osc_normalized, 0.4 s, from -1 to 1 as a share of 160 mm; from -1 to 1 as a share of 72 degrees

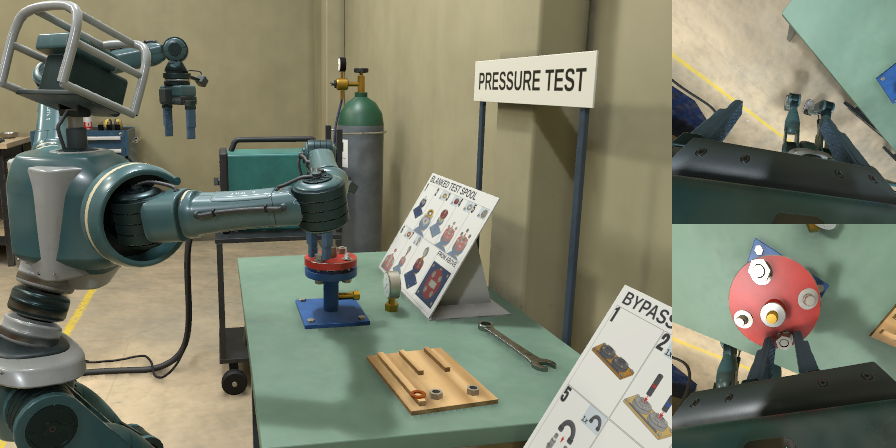R 442 -226 150, 0 1 -100, 19 -98 -1, 27. L 391 284 378, 0 0 -100, 0 -100 0, 110. Base. Camera -413 -1280 499, 64 74 -21, 76 -65 0

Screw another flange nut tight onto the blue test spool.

[0.000, 0.002, 0.000, 0.000, 0.000, 0.003, 0.82, 0.000, 0.000, 0.000, 0.000, 0.000, 0.000, -1.00, 0.000, 0.000, 0.000]
